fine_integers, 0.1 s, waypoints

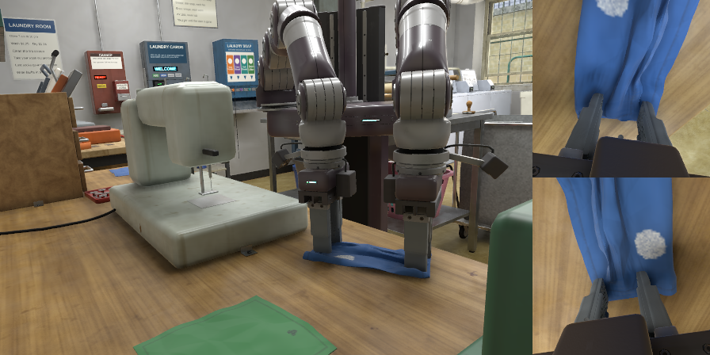R 568 7 794, 0 2 -100, 96 -28 -1, 34. L 610 141 794, 1 0 -100, -97 23 -1, 40. Camera 1152 81 1029, -94 -28 -21, -27 96 -6
56791,742,79427,-24968,-18759,-254,3405,61037,14108,79392,-19491,24504,-43,3996

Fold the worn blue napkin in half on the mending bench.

56741,761,80930,-24950,-18668,-351,3415,60952,14143,80509,-19496,24519,-79,4019
